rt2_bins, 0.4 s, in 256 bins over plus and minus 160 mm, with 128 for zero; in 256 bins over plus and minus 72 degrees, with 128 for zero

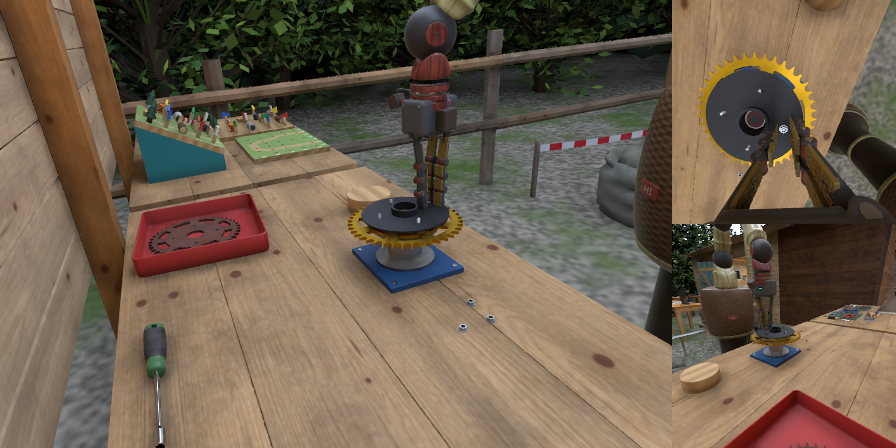R 643 98 128, 1 0 -100, -71 -71 -1, 19. Base. Camera 715 882 435, 12 -90 -41, -99 -10 -8

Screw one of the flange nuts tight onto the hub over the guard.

0 128 128 128 127 128 192 255 128 128 128
